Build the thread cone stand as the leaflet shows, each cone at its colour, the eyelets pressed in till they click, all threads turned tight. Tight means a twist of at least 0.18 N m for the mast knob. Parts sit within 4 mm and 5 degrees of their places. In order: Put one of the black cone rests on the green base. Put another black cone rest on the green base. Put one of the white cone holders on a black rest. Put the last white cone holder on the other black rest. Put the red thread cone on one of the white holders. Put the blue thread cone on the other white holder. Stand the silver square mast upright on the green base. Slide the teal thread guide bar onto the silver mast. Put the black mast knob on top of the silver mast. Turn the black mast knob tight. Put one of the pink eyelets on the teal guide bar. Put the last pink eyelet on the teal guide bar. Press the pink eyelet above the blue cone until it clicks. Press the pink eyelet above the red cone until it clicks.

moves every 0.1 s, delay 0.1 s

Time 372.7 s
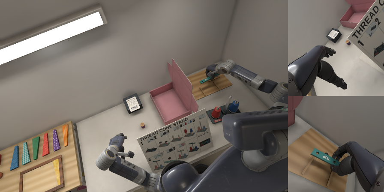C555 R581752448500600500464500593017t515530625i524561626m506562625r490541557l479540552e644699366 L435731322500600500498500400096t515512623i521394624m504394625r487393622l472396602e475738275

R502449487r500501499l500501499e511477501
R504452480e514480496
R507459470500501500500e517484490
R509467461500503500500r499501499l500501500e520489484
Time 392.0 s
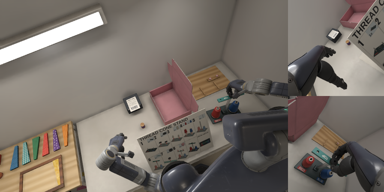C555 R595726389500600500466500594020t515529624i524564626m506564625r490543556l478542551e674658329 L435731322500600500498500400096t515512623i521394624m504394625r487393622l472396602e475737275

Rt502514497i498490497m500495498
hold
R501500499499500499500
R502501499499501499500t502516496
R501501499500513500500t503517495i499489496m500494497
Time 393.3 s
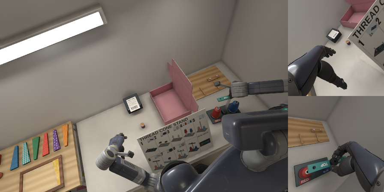C555 R595726389501600499550500587021t514528624i524564625m506564625r490543556l478542551e659664359 L435732322500600500498500400096t515512623i521394624m504394625r487393622l472396602e475738275

Rt500497500i500503500m500503500
Rt501496500i500504500m500504500
Rt501496500i500504500m500504500r500499502l500499503
Rr500498506
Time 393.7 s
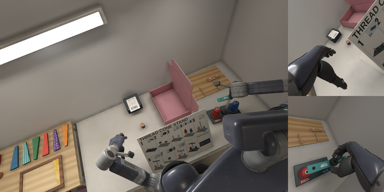C555 R596726389501600499550500587029t514524624i524568625m506568625r490543556l478542551e659664360 L435731322500600500498500400096t515512623i521394624m504394625r487393622l472396602e475738275

R500499499501499500500r500499505l501498506
R501499498501488500500r500499503l500499504
R501500498500473500500i499501500r500500502l500500503e523492468
R501500498499461501500r500500502l500500502
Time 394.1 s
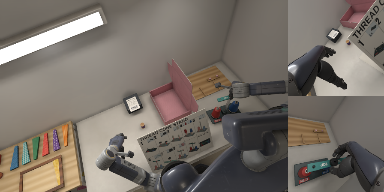C555 R595726389501600500532500595032t515523624i524570625m506570625r490541562l478540557e664663353 L435731322500600500498500400096t515512623i521394624m504394625r487393622l472396602e475737275

R501499498499454501500r500500502e530491438
R501499499500454501500t500501500r500500502
R500499499500459501500r500500502l501500501e511480456
R500499500500463501500e502472471
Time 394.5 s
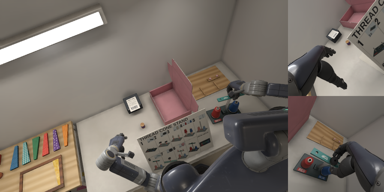C555 R596726388501600498475502597032t515523624i523571625m506570625r490541564l478540558e673660335 L435731321500600500498500400096t515512623i521394624m504394625r487393622l472396602e475737275

R500499500500466501500
R500499500501469501500r500499501
R501499500501470501500e502503495
R502499500500469500500
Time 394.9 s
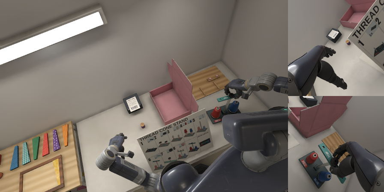C555 R595726388501600499432501573032t515523624i523571625m506570625r490540566l479540559e673652326 L435732322500600500498500400096t515512623i521394624m504394625r487393622l472396602e475737275

R501499500500464500500
R499500499500460501500
R499500499500456501500e496533526 Le500500500
R499500499500451500500
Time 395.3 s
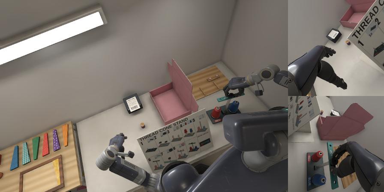C555 R596726389501600500404501527032t515524624i523571625m506570625r490540566l479540559e675665328 L435731322500600500498500400096t515512623i521394624m504394625r487393622l472396602e475737275

R499499499500448500500e485514544
R500499498499447500500
R500499499500447499500e476502547
R500500499500448500500t500502500i500499500m500499500
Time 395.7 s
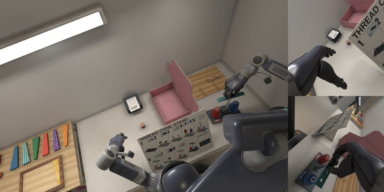C555 R595726389500600500418500443032t515524624i523571625m506570625r490540566l479540559e666672350 L435731322500600500498500400096t515512623i521394624m504394625r487393622l472396602e475737275

R501500498500455499500t500505500i500495500m500496500e475496536
R500500498500465499500t500505500
R501499499500479499500t500505500i500495500m500496500
Rt500505500i500495500m500496500
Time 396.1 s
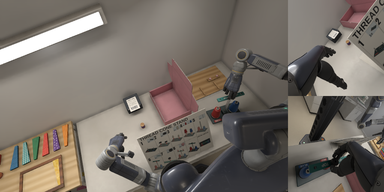C555 R595726389501600500456500410024t515528625i523566625m506567625r490540566l479540559e658671361 L435731322500600500498500400096t515512623i521394624m504394625r487393622l472396602e476737274

Rt500499500i500495500m501500500
R500500499500502500500t500502500i500499500m500499500
R500500499500510500500t501509498i500498499m500497499r500500499e505498495
R500500499501522500500t501516496i499496498m500494498r500500497l500500497
